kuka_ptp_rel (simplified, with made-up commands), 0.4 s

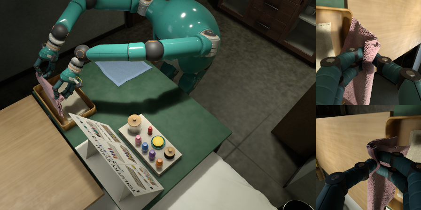R joints 119 61 -80 73 -111 58 48, 786 -229 175, 70 -1 -72, -72 1 -70, 0, tips 0 5 142, 12 20 145, -12 18 145. L joints 137 21 -105 44 -94 55 59, 785 -43 176, 70 -1 -71, 71 -2 70, 0, tips 0 11 146, 12 -5 147, -12 -5 148. Torso joints 355. Base. Camera 942 719 1057, -43 -40 -81, -73 68 5

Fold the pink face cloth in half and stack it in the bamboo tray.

R: PTP_REL {A1 -0.37, A2 0.10, A3 -0.11, A4 0.37, A5 -1.01, A6 -0.83, A7 0.80}
L: PTP_REL {A1 -0.11, A2 -0.06, A3 -0.46, A4 0.38, A5 -0.83, A6 -0.62, A7 0.96}
